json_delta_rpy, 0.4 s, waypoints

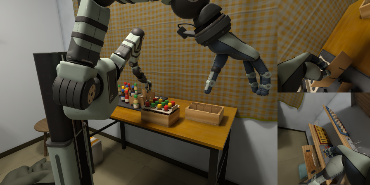R 470 -306 379, 0 0 -100, 100 0 0, 81, tips 13 -10 103, 18 89 104, 3 90 105, -11 90 102. L 247 612 128, 1 1 -100, -67 -74 -1, 0, tips 13 -32 105, 21 -43 105, 6 -44 106, -8 -34 49. Base. Camera 310 -656 472, -11 96 -27, 99 10 -4

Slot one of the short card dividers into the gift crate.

{"right": {"position": {"x": -0.2, "y": 0.3, "z": 0.1}, "rotation": {"roll": 0.1, "pitch": -0.1, "yaw": 0.0}}, "left": {"position": {"x": 82.8, "y": -50.0, "z": 16.7}, "rotation": {"roll": 0.6, "pitch": -0.6, "yaw": -15.1}, "thumb": {"thumb_x": 0.9, "thumb_y": -9.6, "thumb_z": -3.0}, "index": {"index_x": -1.7, "index_y": 4.3, "index_z": -1.7}, "middle": {"middle_x": -0.7, "middle_y": 4.6, "middle_z": -2.2}, "ring": {"ring_x": 0.0, "ring_y": -1.0, "ring_z": -1.7}}, "base": {"forward": -0.1, "left": 0.0, "turn_left": 0.0}}
